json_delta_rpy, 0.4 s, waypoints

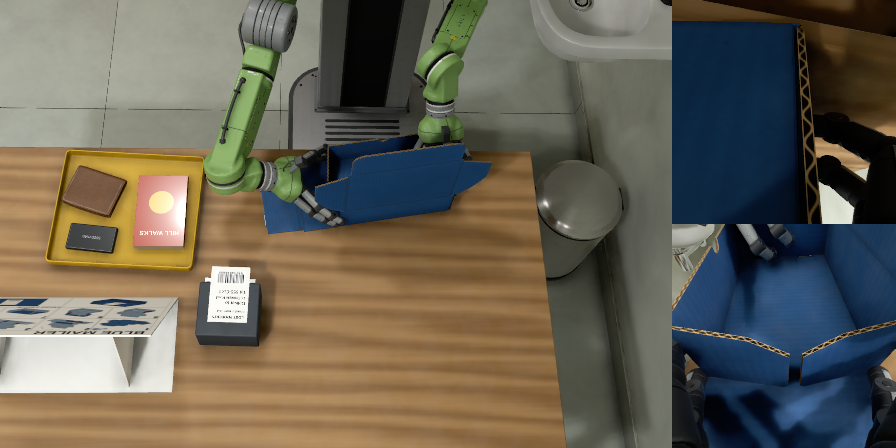R 488 -119 847, -12 87 -47, 99 14 0, 126, tips 19 -80 144, 18 94 135, -18 82 143, -18 -78 145. L 461 118 838, 58 9 -81, -15 99 0, 10, tips 19 12 128, 18 -14 126, -18 -8 127, -18 13 126. Base. Camera 1250 -186 2399, -40 4 -92, 1 100 4

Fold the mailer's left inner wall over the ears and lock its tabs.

{"right": {"position": {"x": 0.0, "y": 2.0, "z": -2.0}, "rotation": {"roll": 0.1, "pitch": 0.1, "yaw": -0.1}, "thumb": {"thumb_x": -0.2, "thumb_y": 5.5, "thumb_z": 3.0}, "index": {"index_x": 1.0, "index_y": -8.5, "index_z": 4.9}, "middle": {"middle_x": 0.0, "middle_y": -5.0, "middle_z": 3.0}, "ring": {"ring_x": 0.0, "ring_y": 4.1, "ring_z": 1.9}}, "left": {"position": {"x": -2.0, "y": 0.0, "z": -22.0}, "rotation": {"roll": -0.3, "pitch": 0.1, "yaw": 0.0}, "grip": 0.00, "thumb": {"thumb_x": 0.0, "thumb_y": -5.2, "thumb_z": -1.0}, "index": {"index_x": 0.0, "index_y": -2.0, "index_z": 1.0}, "middle": {"middle_x": 0.0, "middle_y": 8.8, "middle_z": -2.9}, "ring": {"ring_x": 0.0, "ring_y": -2.2, "ring_z": 0.1}}, "base": {"forward": -0.3, "left": -0.3, "turn_left": 0.0}}
